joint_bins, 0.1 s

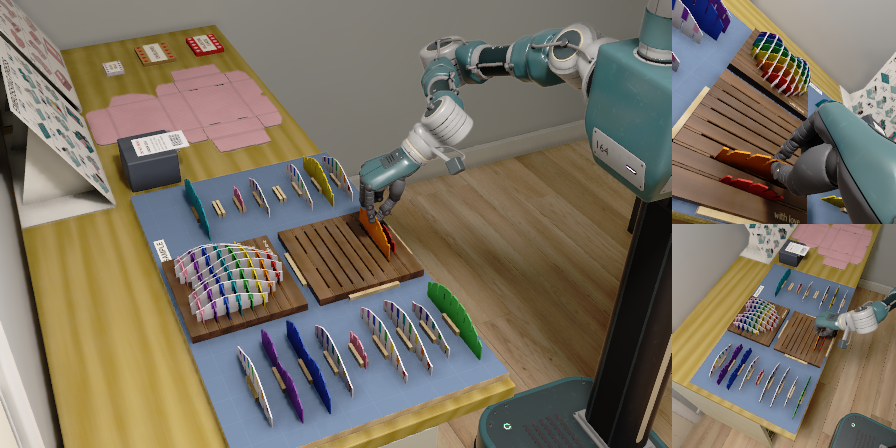R joints 37 65 -52 138 24 -84 68, 452 -198 93, 14 -8 -99, 99 -9 15, 0, tips 15 39 124, 17 52 125, 7 45 63, -10 42 56, -22 42 51. Torso joints 658. Camera 956 889 947, -29 -75 -59, -93 37 -1

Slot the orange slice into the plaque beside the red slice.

127 128 127 128 127 129 128 0 128 128 128 128 128 128 128 128 128 128 128 128 128 128 128 128
